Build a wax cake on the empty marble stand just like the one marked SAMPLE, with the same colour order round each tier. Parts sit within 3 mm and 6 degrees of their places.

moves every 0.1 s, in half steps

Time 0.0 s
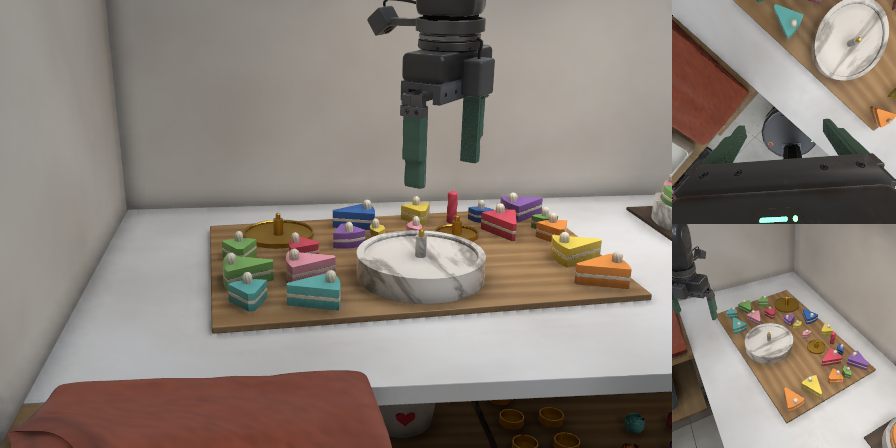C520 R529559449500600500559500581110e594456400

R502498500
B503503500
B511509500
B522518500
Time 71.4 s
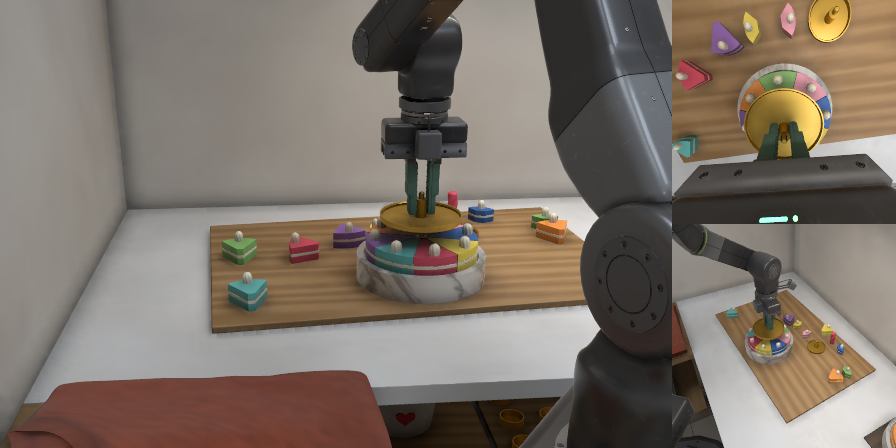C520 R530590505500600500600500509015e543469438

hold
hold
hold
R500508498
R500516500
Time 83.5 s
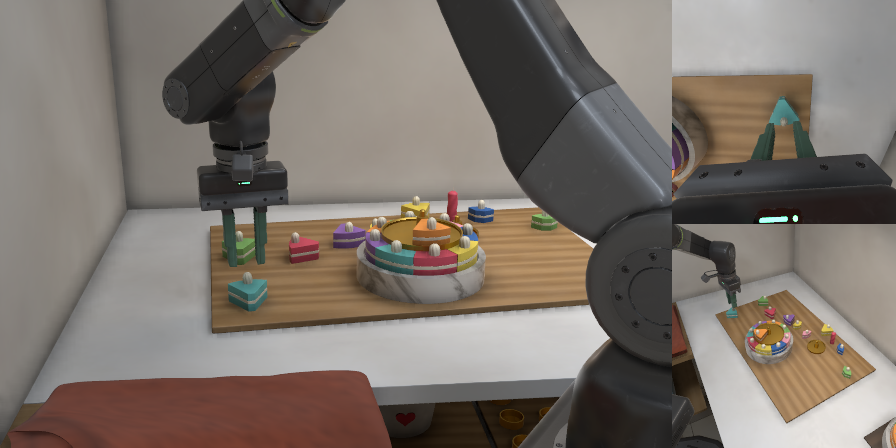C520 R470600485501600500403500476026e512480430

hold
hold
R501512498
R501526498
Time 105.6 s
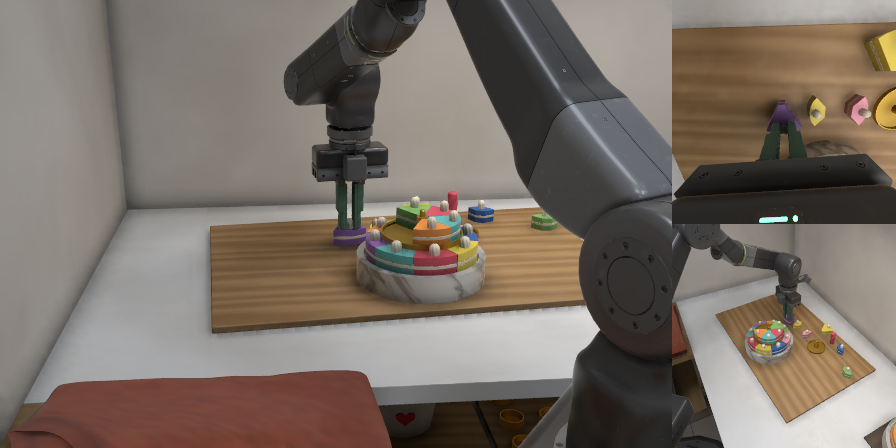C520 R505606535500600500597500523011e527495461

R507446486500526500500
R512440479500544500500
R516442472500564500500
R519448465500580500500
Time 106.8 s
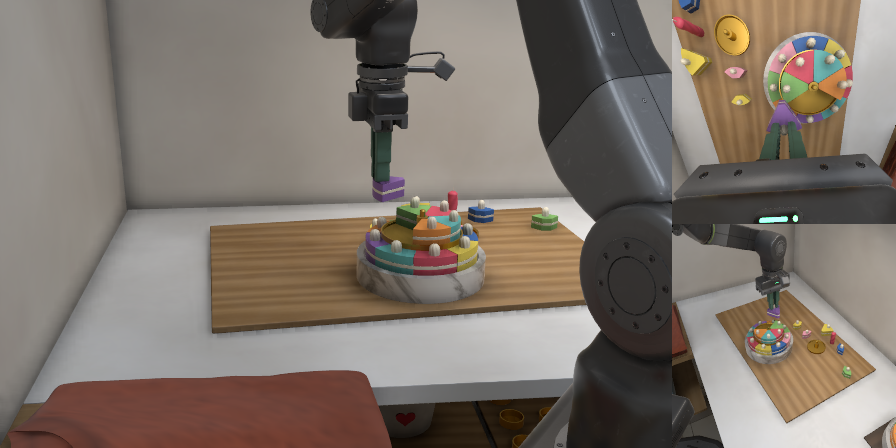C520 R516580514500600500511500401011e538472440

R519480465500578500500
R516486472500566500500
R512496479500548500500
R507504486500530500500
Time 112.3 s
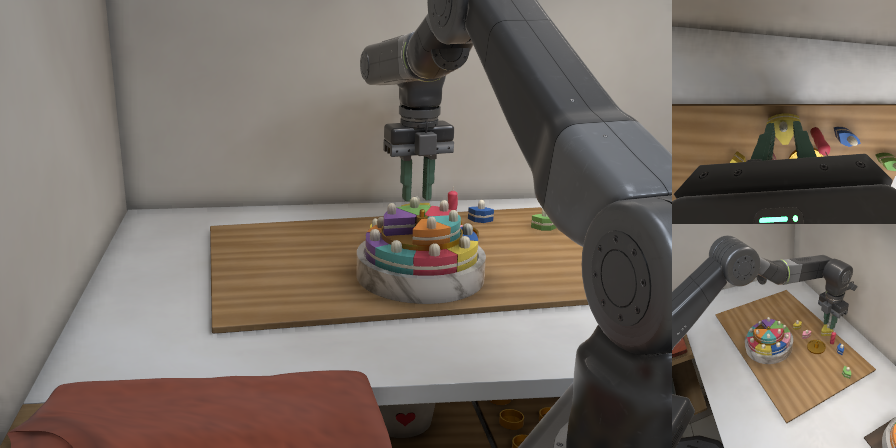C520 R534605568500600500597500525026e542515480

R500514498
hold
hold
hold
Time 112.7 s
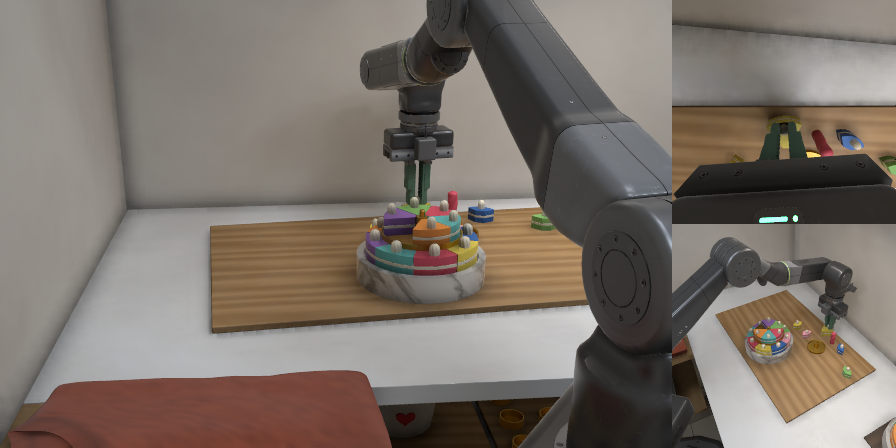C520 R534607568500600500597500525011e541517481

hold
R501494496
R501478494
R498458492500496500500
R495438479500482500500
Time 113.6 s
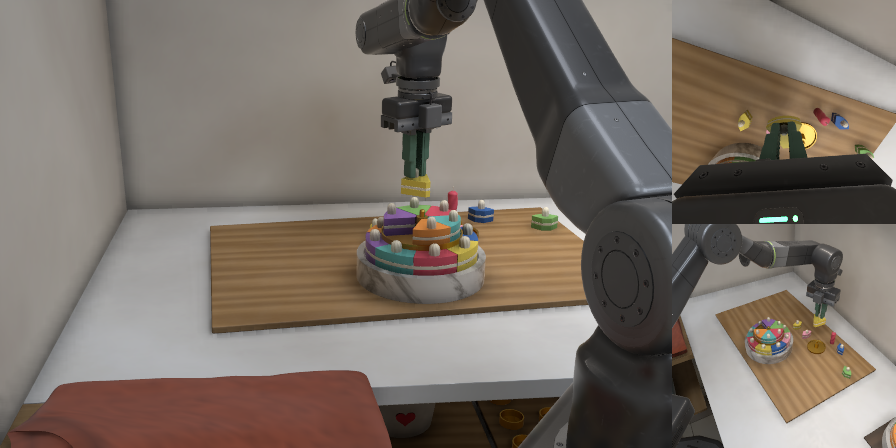C520 R532590554500600500580500560011e542496468

R480458388500410500500
R480460386500408500500
R482460385498408500500
R482460387498410499500
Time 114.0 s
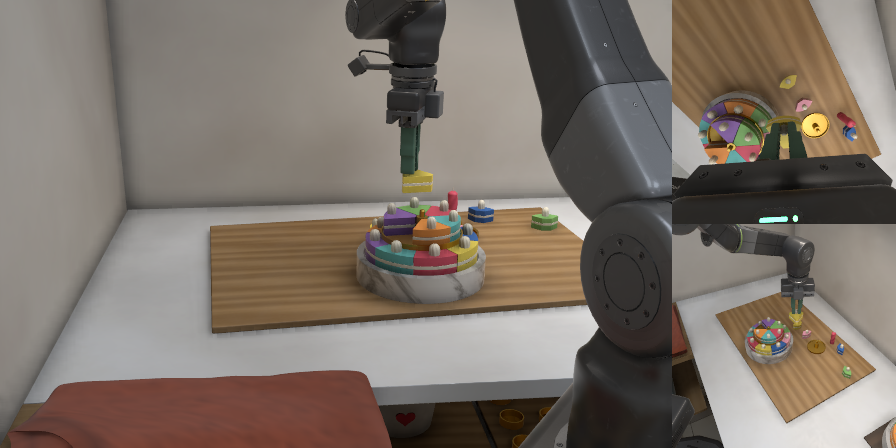C520 R528583533500600501534499594011e542478450

R482462387500410498500
R481464391500412500500
R484470397498416500500
R486486413498430500500
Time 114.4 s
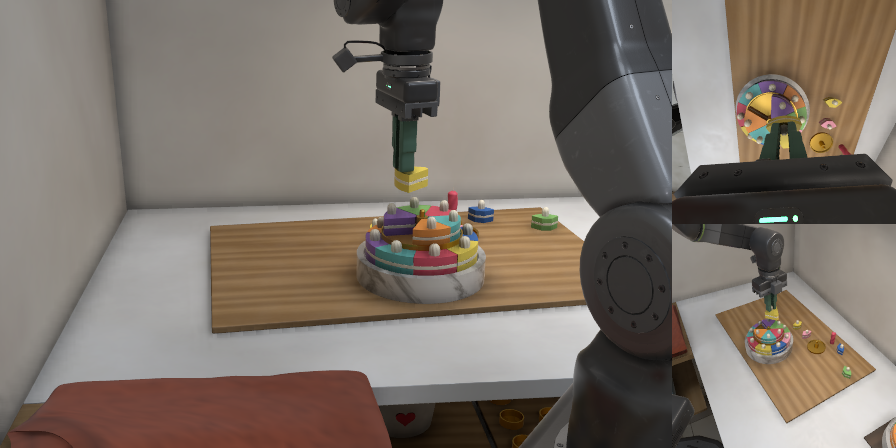C520 R523575508500600500462500592011e544466432

R488502431500444500500
R492516455500464500500
R497524476500482500500
R500518490
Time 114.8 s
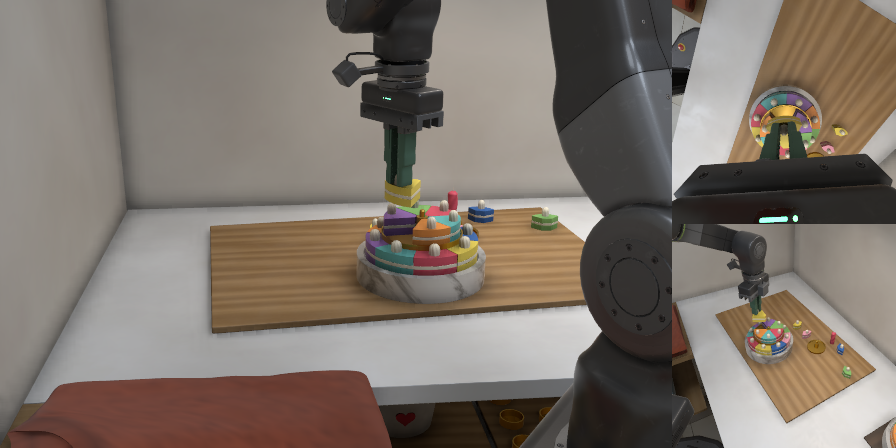C520 R521577497500600500437500578011e544463427

hold
R501498498500500500500
hold
R500502500
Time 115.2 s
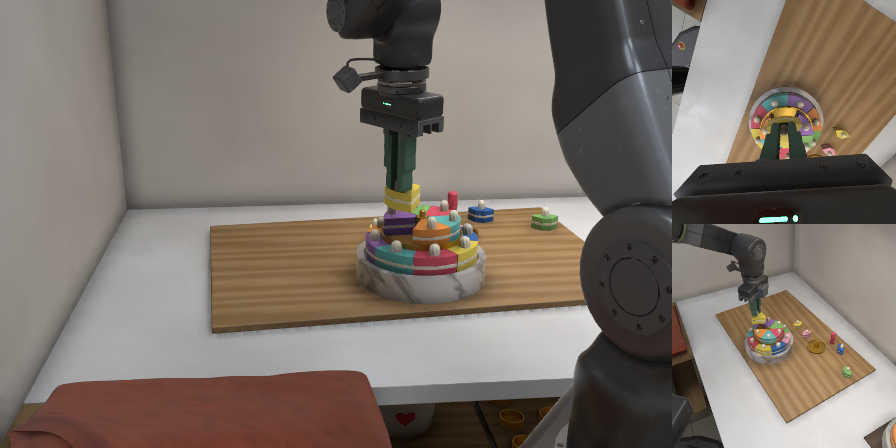C520 R521578497500600500436500577011e544463427

R500516500
R500532500
R501542498500498500500
R502540500
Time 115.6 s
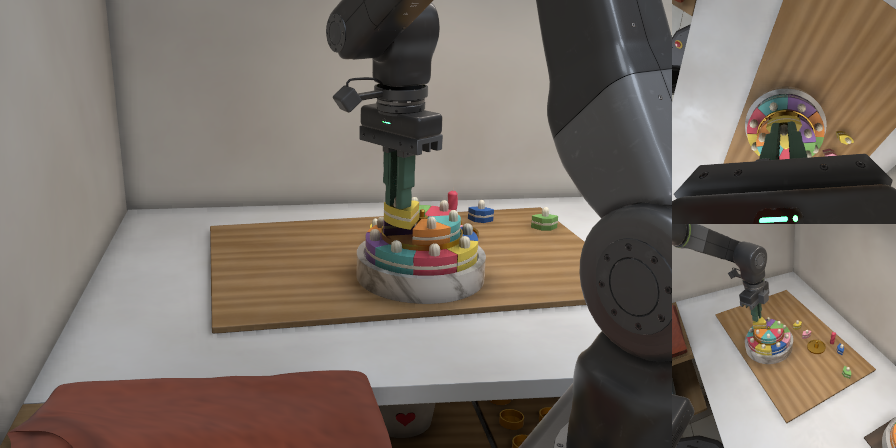C520 R521584497500600500436500577011e542465430

R502530500
R504520499
R504514499
R502512500
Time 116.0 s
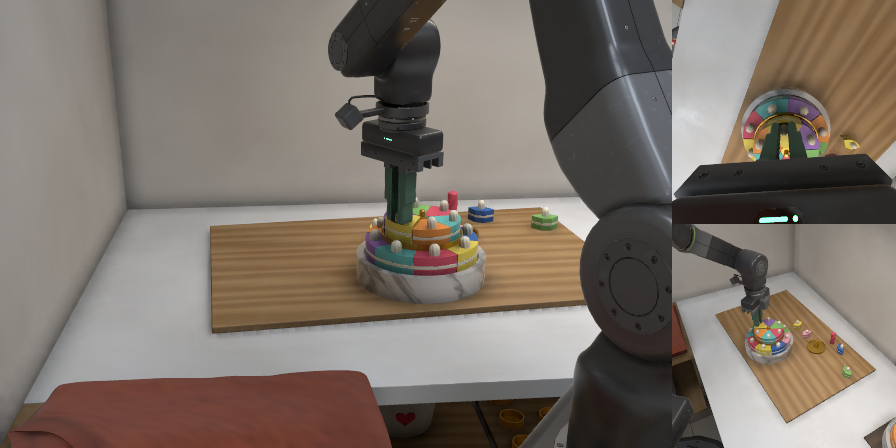C520 R522590498500600500436500577011e540467433

hold
hold
hold
R501500498500500500519
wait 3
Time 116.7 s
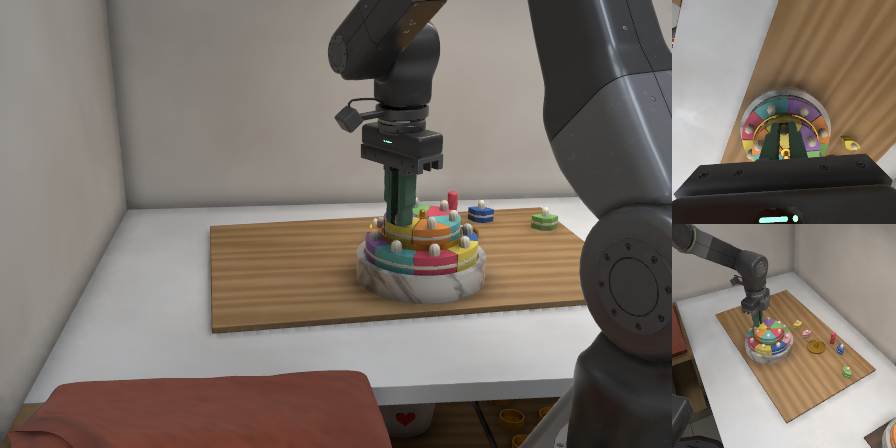C520 R522591498500600500436500577021e540468434

hold
hold
R502486500
R503468503500502500500
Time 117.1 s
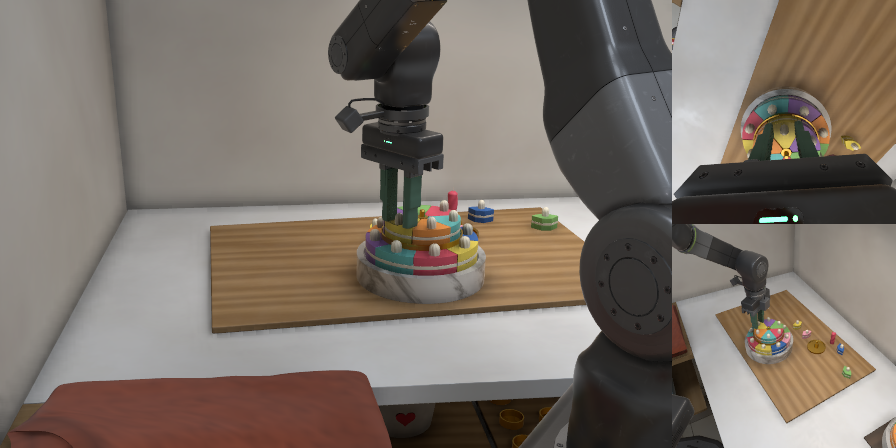C520 R522591498500600500436500577030e540468434

R509458514500506500500
R520460532500510500500
R534474558500516500500
R548498583500524500500
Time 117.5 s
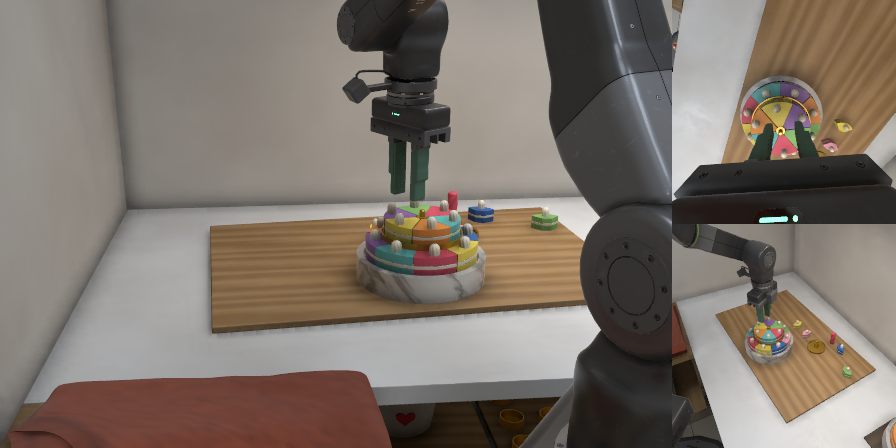C520 R526583505500600500442500581030e543467434

R558520600500528500500
R562528607500530500500
R562528607502532500500
R560530607502530500500
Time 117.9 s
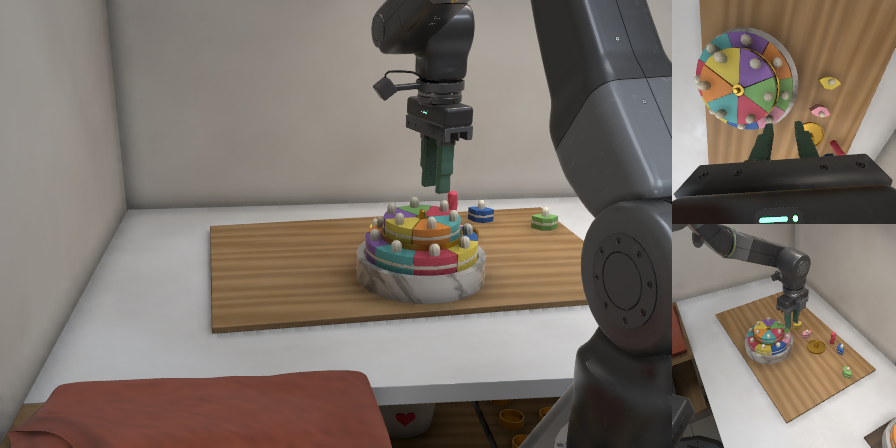C520 R539588527500600499461501592030e547477451

R553534595502526500500
R544540576502522500500
R531542552502516500500
R516540527502510500500
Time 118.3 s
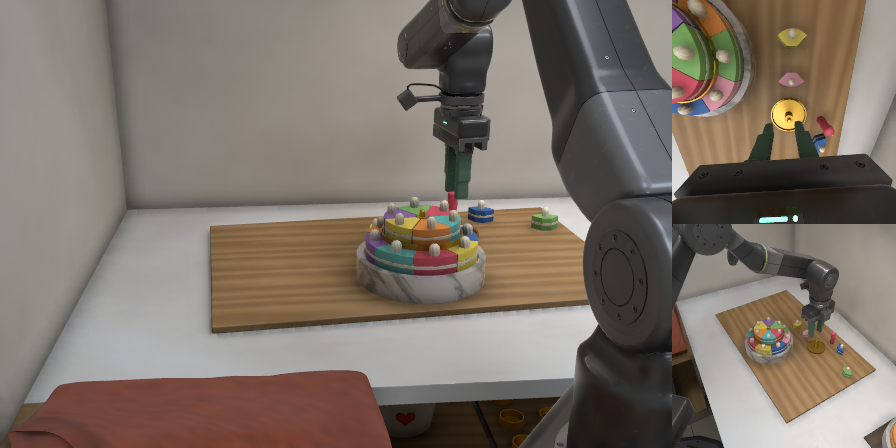C520 R548596545500600499476501597030e550490465

R507528511
R502512501
hold
hold
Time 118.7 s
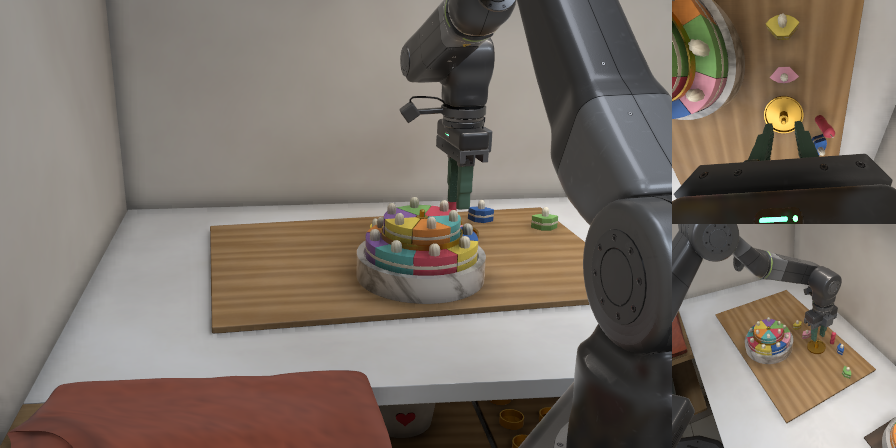C520 R549601546500600500478500598030e550492468

hold
hold
R499512496
R499526496
R500536498
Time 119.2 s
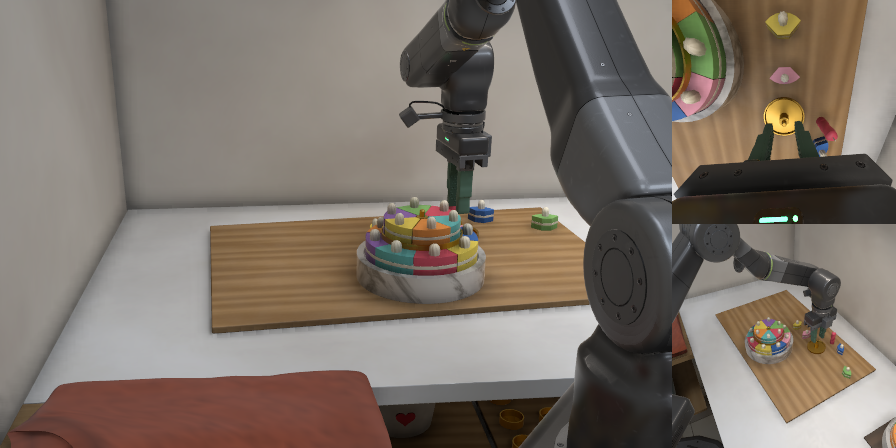C520 R549603546500600500478500598030e550493468

R500538498
R501534496
R501526496500500500470
R501516498
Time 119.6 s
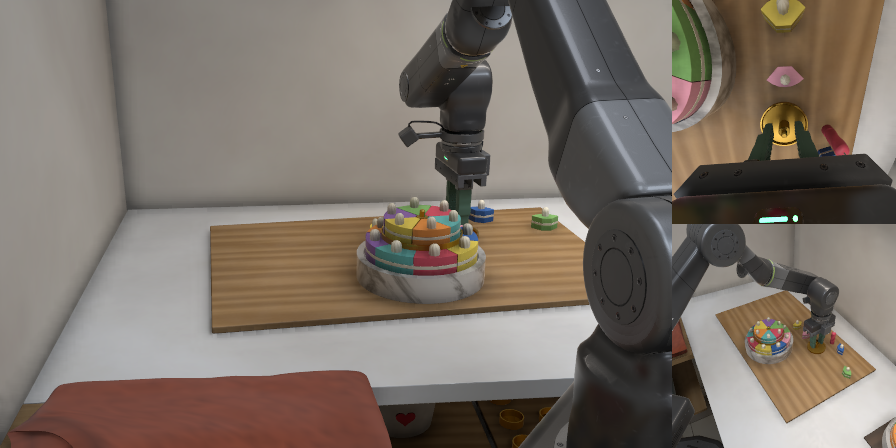C520 R549610546500600500478500598030e549497471

hold
hold
hold
hold
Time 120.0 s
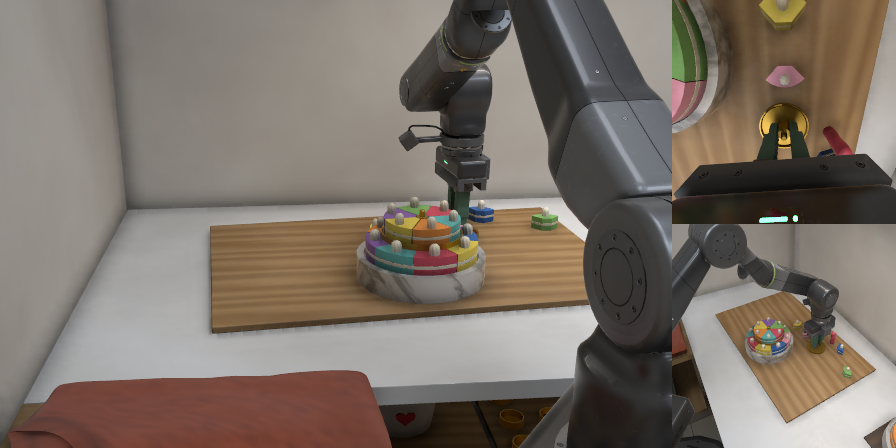C520 R549612546500600500478500598015e549498472

R500494498
R500478498
R499460496
R498434490
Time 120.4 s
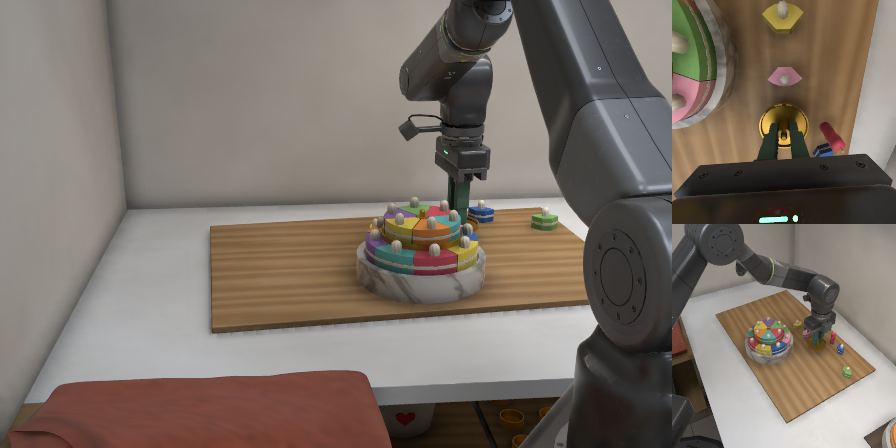C520 R549606546500600500478500598015e549495470

R494416481
R482412457
R470422431
R460436409
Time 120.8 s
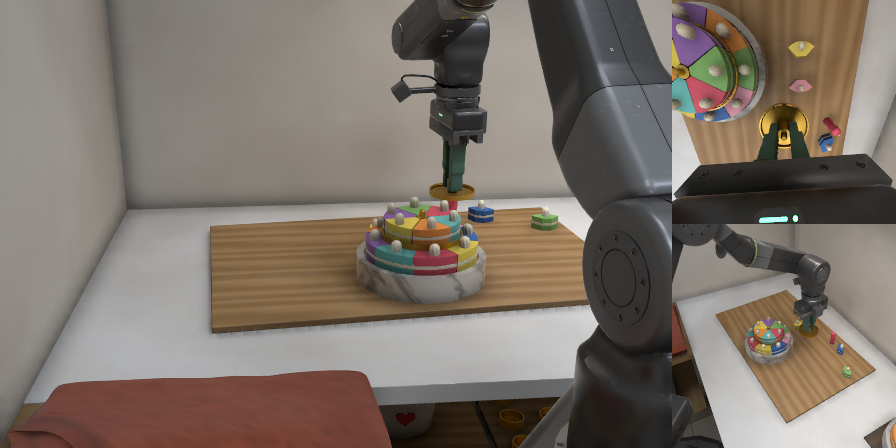C520 R544589535500600500478500598015e549483459

R456450397
R455458393
R456464397
R462474408
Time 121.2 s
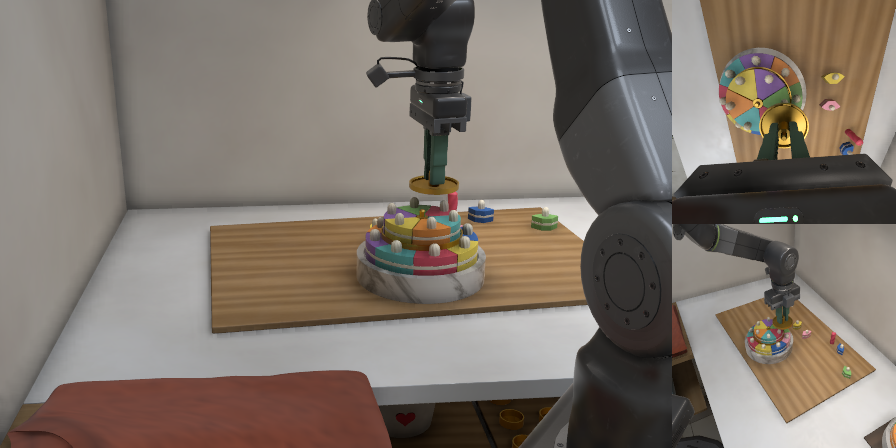C520 R534581514500600500478500598015e547470441

R468488425
R480506449
R489516470
R495512487
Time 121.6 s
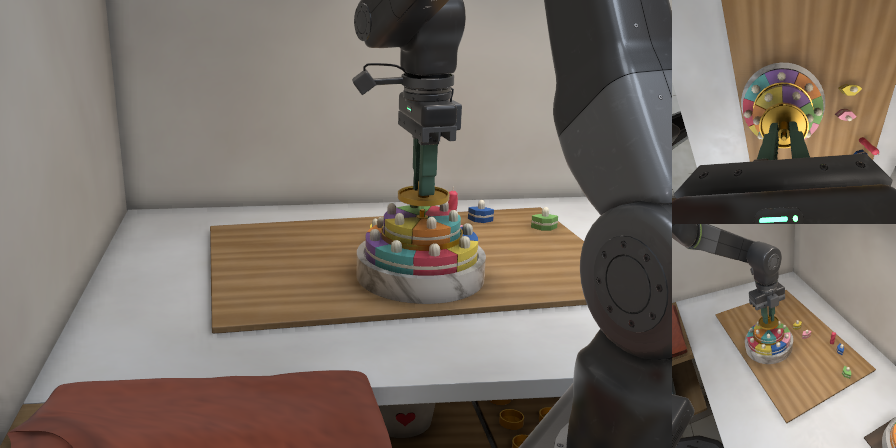C520 R530583505500600500478500598015e546466434

hold
hold
hold
R501508498
R501518498
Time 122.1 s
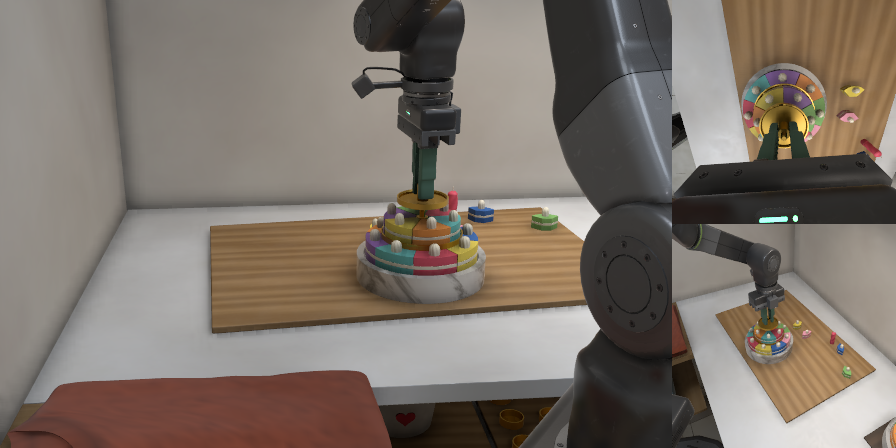C520 R530584505500600500478500598015e545467434

R502518500
R502512500
R500510498
R499510496
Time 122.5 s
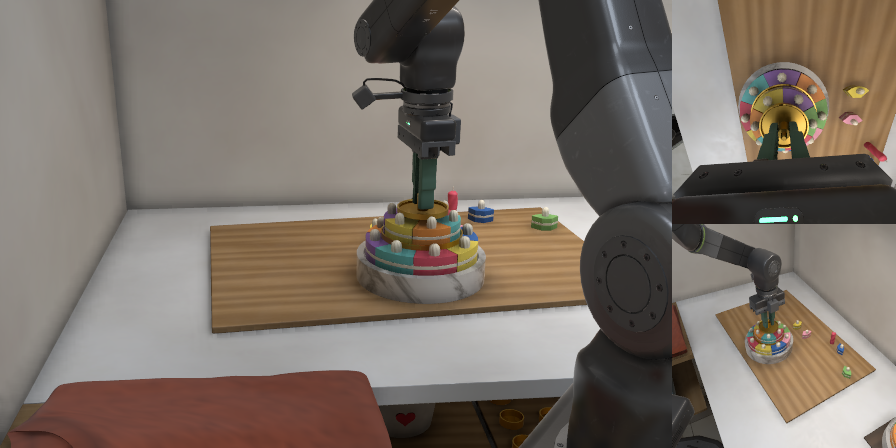C520 R530587505500600500478500598015e544468436

R500508498
R501508498
hold
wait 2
R500500498500500500511
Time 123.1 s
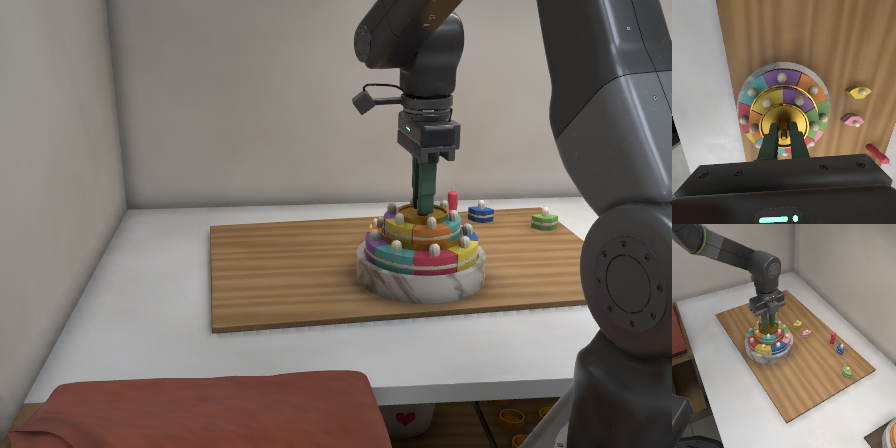C520 R530589505500600500478500598015e544468437

hold
hold
hold
R501498498
hold
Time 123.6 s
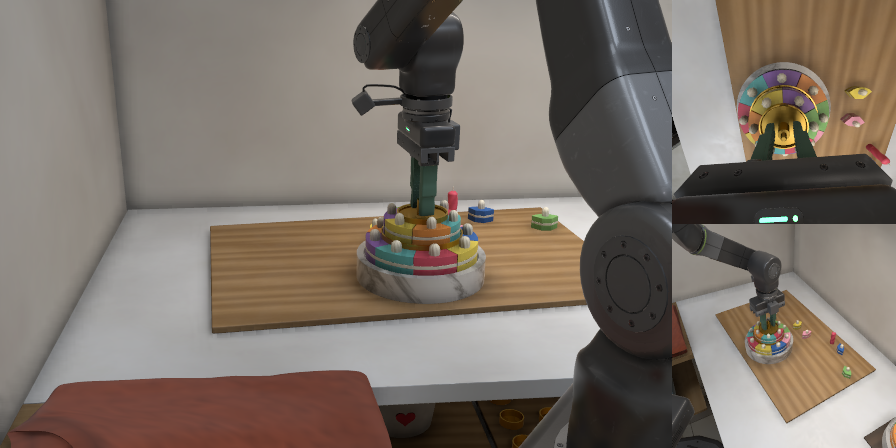C520 R530589505500600500478500598026e544469437

R501486498
R500468498
R500446500
R501428504
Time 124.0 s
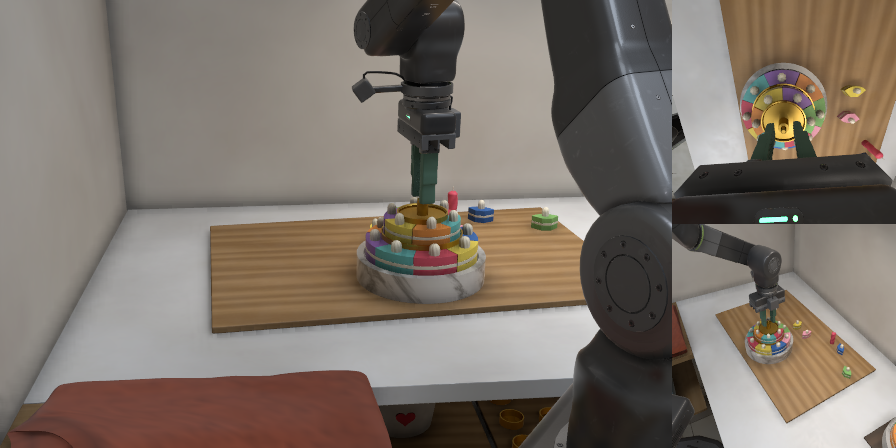C520 R530583505500600500478500598026e545466434

R502436518
R501464541500502500500
R502504563
R503540583500504500500
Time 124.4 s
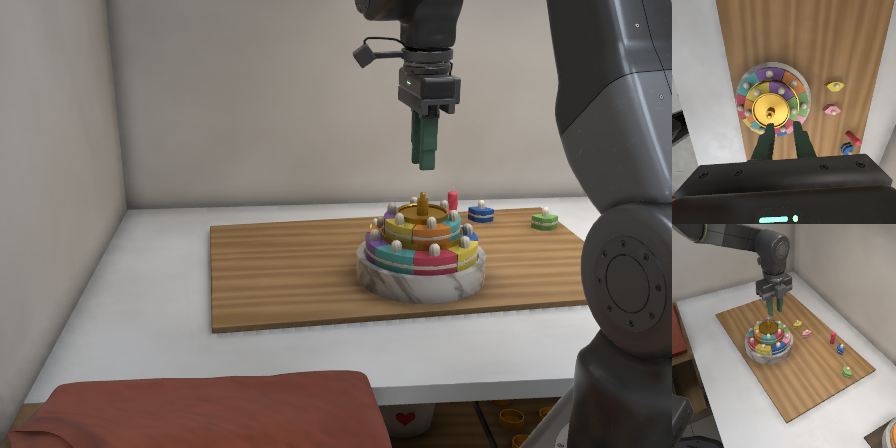C520 R531575513500600500479500598026e546468436

R504562596500504500500
R503572602500504500500
R504572596502504500500
R503570583502504501500
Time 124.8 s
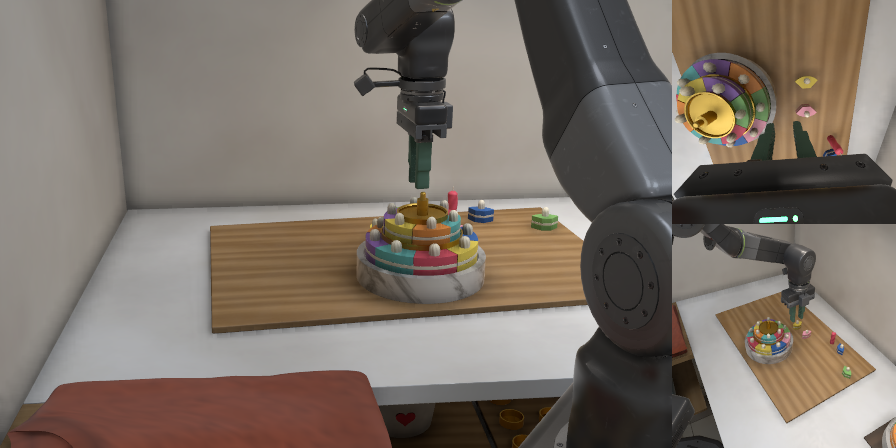C520 R531588532500600499482501598026e542483456

R504558561
R502546536
R500528516
R501512506
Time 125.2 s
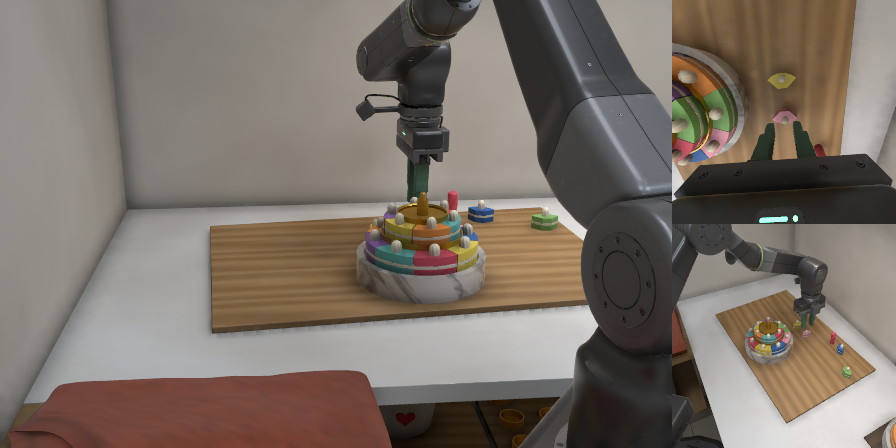C520 R532600544500600499483501599026e541493466

R502500500
hold
hold
hold
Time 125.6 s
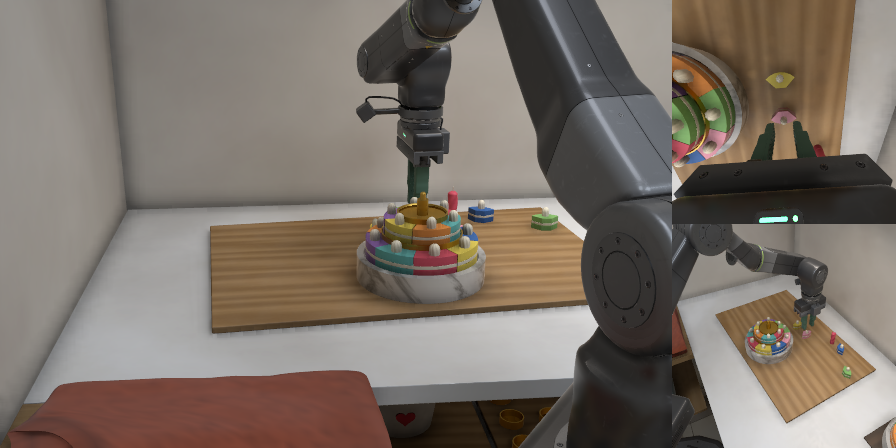C520 R532600544500600500483500599026e541493466

R500514498
R500528498
R499536496
R499530496500500500474
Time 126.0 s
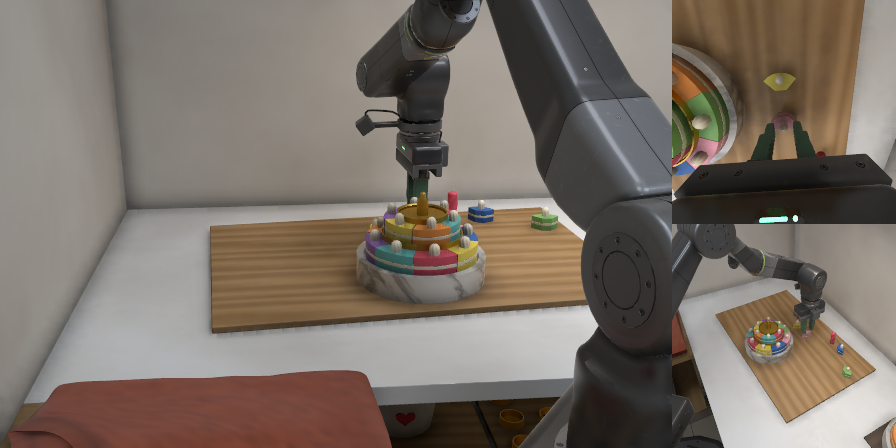C520 R532607544500600500483500599026e541495467

R500516498
R501504498
hold
hold
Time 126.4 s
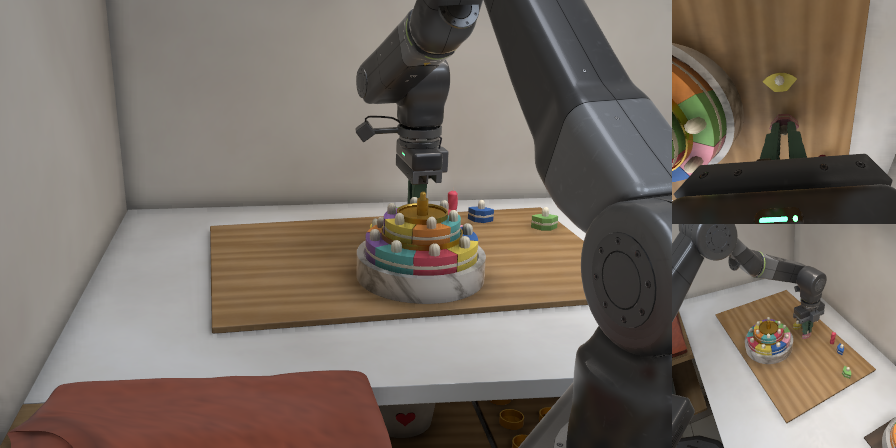C520 R532608544500600500483500599010e540496468

hold
R500496498
R500480498
R499458496500502500500
R500434492502506500500
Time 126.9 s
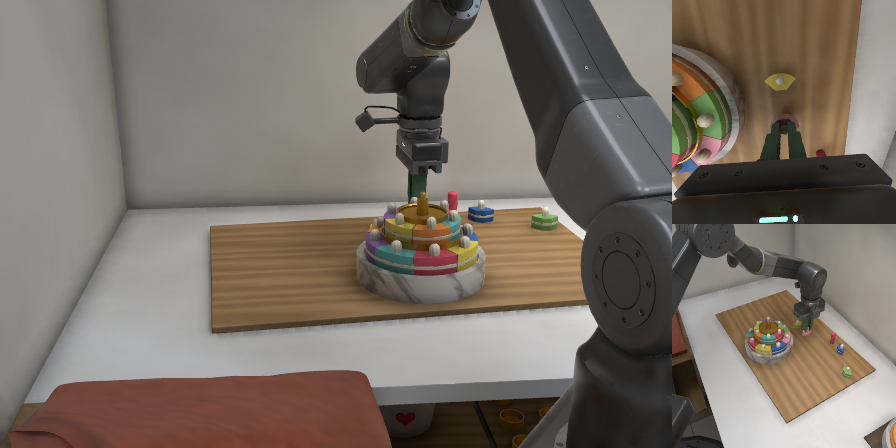C520 R532603544500600500484500599010e541495467

R500418484500516500500
R501416461500536500500
R500422438500556500500
R500436420500574500500
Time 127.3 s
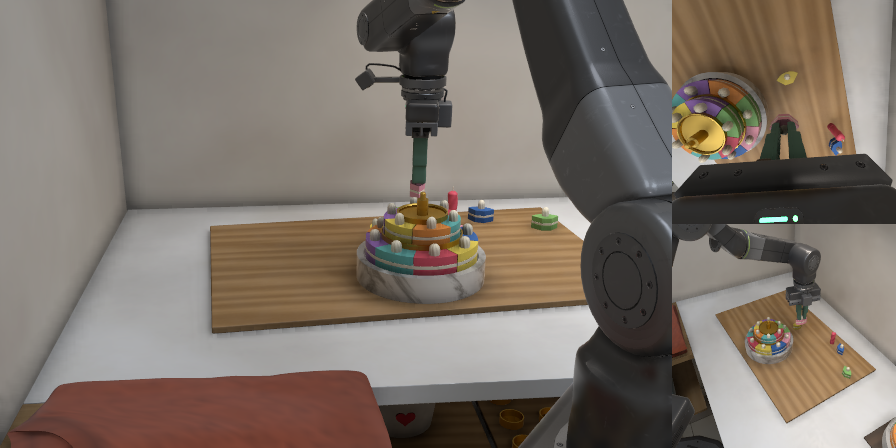C520 R532586535500600501515499599010e543483456

R500448412498586500500
R499456408498590500500
R499458408498590499500
R499460408498588500500
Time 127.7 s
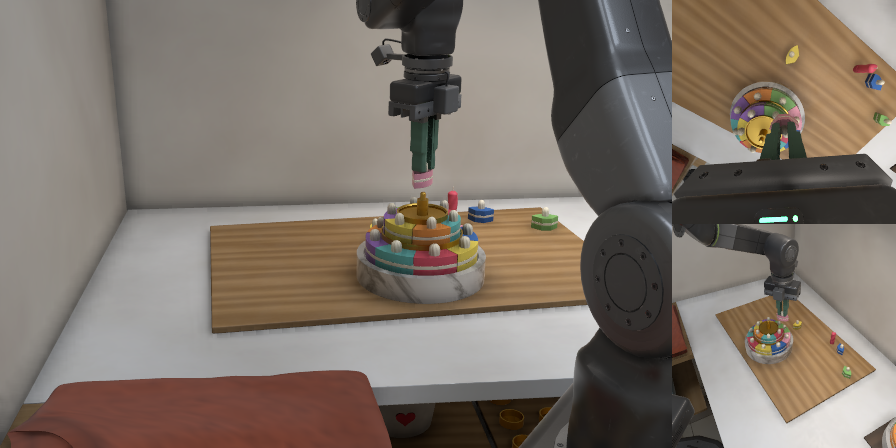C520 R531577516500600500573500569010e546470440

R500464412498584500500
R501472424498574500500
R502482438500562500500
R500496457500544500500
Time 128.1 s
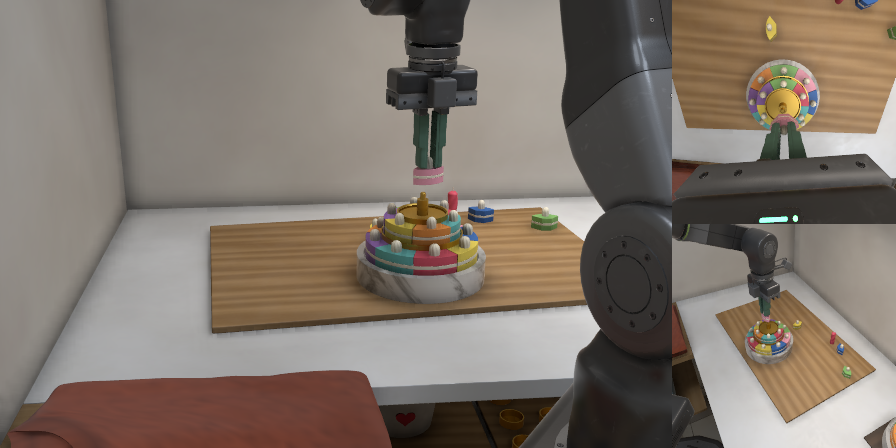C520 R531572501500600501597500524010e549462427

R500506471500526500500
R501506485498512500500
hold
hold
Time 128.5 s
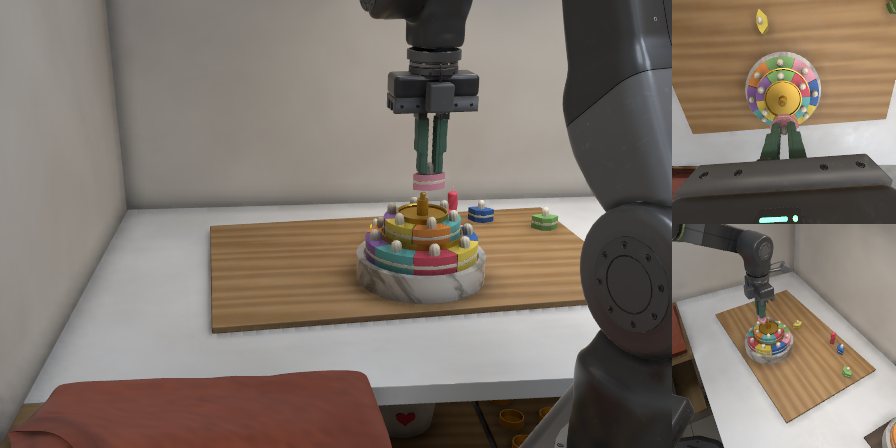C520 R531573499500600500599500516010e549461425

hold
R500516498
R500532498
R500540500
